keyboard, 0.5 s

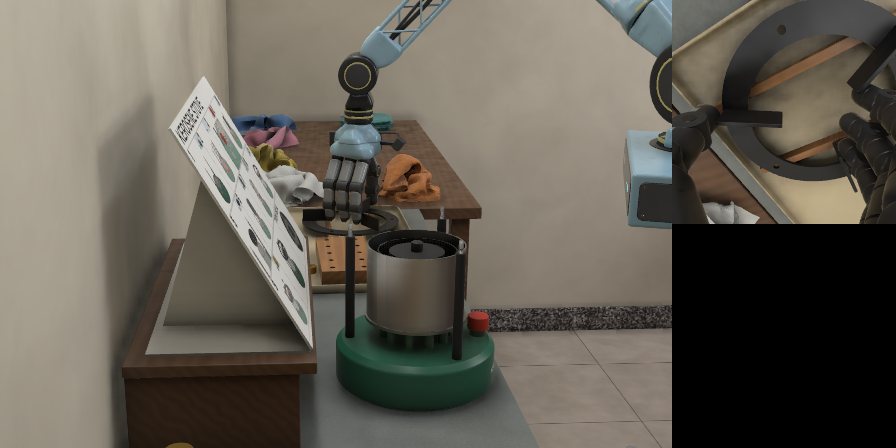R 46 523 1906, 0 100 0, -44 0 -90, 114, tips 0 -73 176, 30 69 178, 0 64 178, -30 70 178. Base. Camera 1369, 0 29 96, 100 0 0

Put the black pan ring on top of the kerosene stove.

> d1 r23 s12 q1 x31 thumb 0 16 -1 index 0 -11 -1 middle 0 -11 0 ring 0 -12 -1
